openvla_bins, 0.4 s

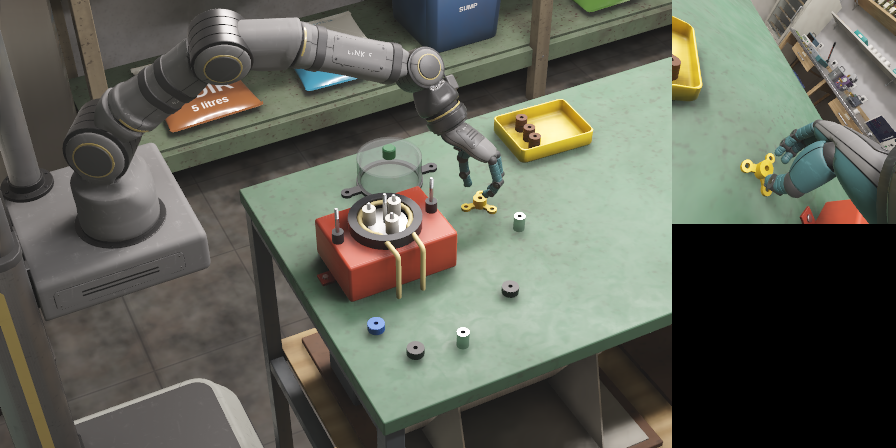R 229 -63 1797, 5 76 65, 80 35 -48, 25, tips 12 21 105, 19 58 105, 5 58 106. Base. Camera 1173, -5 -76 -65

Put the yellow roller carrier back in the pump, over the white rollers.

131 138 137 130 137 137 78 128 128 128 128 128 128 128 128 128 128 128 128
